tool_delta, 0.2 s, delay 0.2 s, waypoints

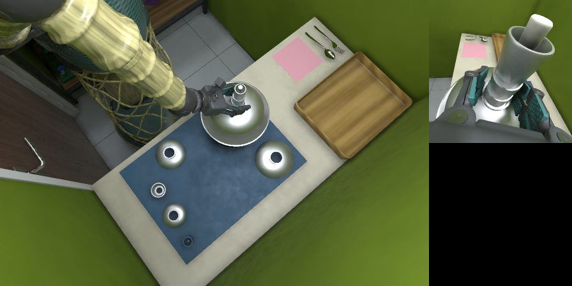R 80 840 350, 77 58 25, 31 -1 -95, 58. Camera 1116, 0 97 23, 100 0 0

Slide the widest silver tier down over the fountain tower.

R492501506500500500488
